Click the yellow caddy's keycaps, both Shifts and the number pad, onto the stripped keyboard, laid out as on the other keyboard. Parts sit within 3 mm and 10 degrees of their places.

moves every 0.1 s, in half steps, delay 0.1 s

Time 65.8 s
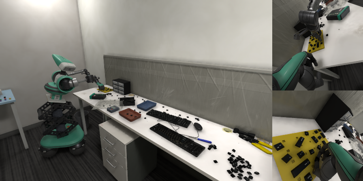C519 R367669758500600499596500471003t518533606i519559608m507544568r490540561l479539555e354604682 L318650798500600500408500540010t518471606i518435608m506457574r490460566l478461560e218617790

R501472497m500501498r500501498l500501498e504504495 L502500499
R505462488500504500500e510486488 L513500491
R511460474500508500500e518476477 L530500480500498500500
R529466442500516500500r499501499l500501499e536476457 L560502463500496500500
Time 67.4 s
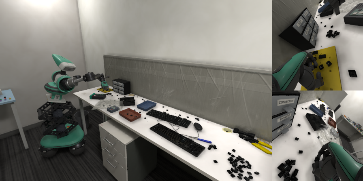C519 R402651691500600500559500420004t518533606i519559608m507545565r490542557l478541552e372586630 L379663761499600500404499529010t518471606i518435608m506457574r490460566l478461560e274627779

R547494404498526501500
R534496431497520499500 L500502500
R523496457499514498500 L500500500500500500500
R512498480
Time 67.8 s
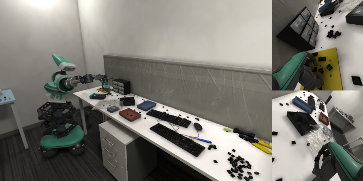C519 R412650672500600500543501410004t518533606i519559608m507545565r490542557l478541552e371588616 L381664760500600500404500528010t518471606i518435608m506457574r490460566l478461560e276627778

R504498494
hold
hold
L496510502
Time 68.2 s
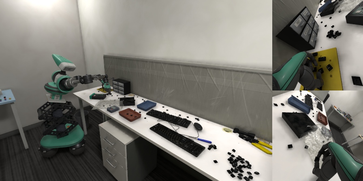C519 R413650669500600500541500409004t518533606i519559608m507545565r490542557l478541552e371588614 L381664760500600500404500528010t518471606i518435608m506457574r490460566l478461560e276627778

L495520503
L496524502500502500500
L500520500
L500512500
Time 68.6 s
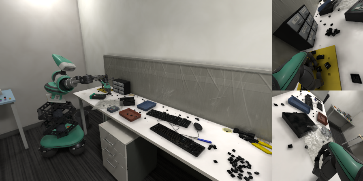C519 R413650669500600500541500409004t518533606i519559608m507545565r490542557l478541552e371588615 L381668760500600500404500529010t518471606i518435608m506457574r490460566l478461560e276629778

hold
Li499500500
hold
Lt500499500i500503500
Lt500496500i501505500
Lt500495500
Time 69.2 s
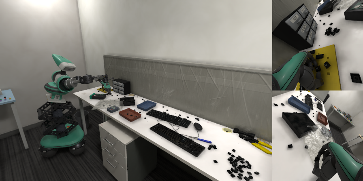C519 R413650669500600500541500409004t518533606i519559608m507545565r490542557l478541552e371588615 L381669760500600500404500529010t518471606i518436608m506457574r490460566l478461560e275629777

Li501505500
Lt500499500i500501500
Lt500500499i500502499l501499499
Lt500499498i500503498m500500497r500500497l501499497
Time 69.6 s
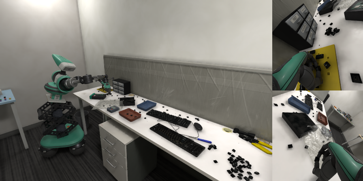C519 R413650669500600500541500409004t518533606i519559608m507545565r490542557l478541552e371588615 L381669760500600500404500529004t518467607i519440608m506457574r490460566l478461560e275629777

hold
Lt500496499i500504499m500500497r500500497
Lt500497499i501504499m500500497r500500497l500500498
Lm500500497l500500498
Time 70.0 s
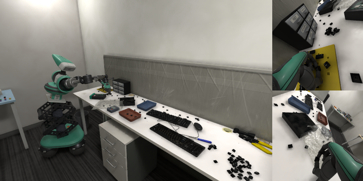C519 R413650669500600500541500409004t518533606i519559608m507545565r490542557l478541552e371588615 L381669760500600500404500529004t518467606i518441607m506457571r490460563l479460557e275629777

R500500500500498500500 L500498500m500500497r500500497l500500498
R500500500500488500500 L500486500m500500497r500500497l500499498
R500500500500476500500 L499474498
R499498498499458498500 L496460493502504499500i500504498m500499498r500499498l500499498
